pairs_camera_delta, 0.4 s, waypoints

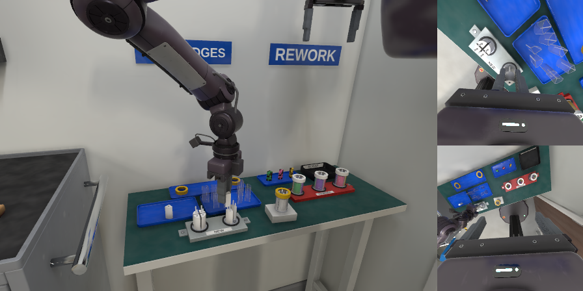R 287 -283 623, -2 94 34, 100 -1 8, 110. L 16 138 654, -1 94 35, 46 -30 83, 21. Base. Camera 439, 2 -94 -34

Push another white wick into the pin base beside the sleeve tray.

R: position x=+0 y=+0 z=+0 rotation rx=+0.0 ry=+0.0 rz=+0.1 | L: position x=-1 y=+10 z=+3 rotation rx=+0.0 ry=-0.1 rz=+0.1 grip=-1 | base forward=+0 left=+0 turn_left=+0.0
